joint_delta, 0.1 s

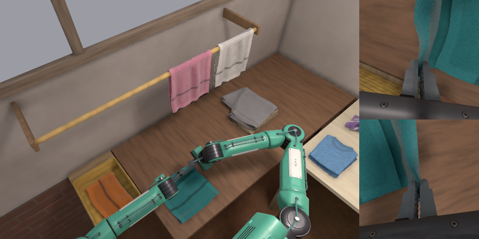R joints 92 56 -88 123 69 -72 -22, 573 -201 116, 48 17 -86, 88 0 48, 4. L joints 95 24 -93 114 65 -78 2, 565 -13 114, 47 -17 -87, -88 -1 -48, 4. Torso joints 465. Base. Camera 50 234 1258, 53 -37 -76, -61 -79 -4

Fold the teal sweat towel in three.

R494527506549495503515499 L497506503549485488538499 B500500500
